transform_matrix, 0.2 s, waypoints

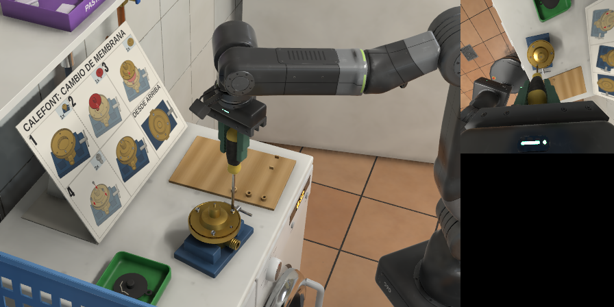R 483 -222 247, 0 0 -100, 46 -89 0, 29. Camera 923 725 1152, -31 -68 -66, -91 40 1
matrix: 0.886 0.463 -0.004 0.483 0.463 -0.886 0.000 -0.222 -0.004 -0.001 -1.000 0.247; gripper: 0.029

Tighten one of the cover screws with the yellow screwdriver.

matrix: 0.580 0.815 -0.004 0.483 0.815 -0.580 -0.002 -0.222 -0.004 -0.002 -1.000 0.247; gripper: 0.019
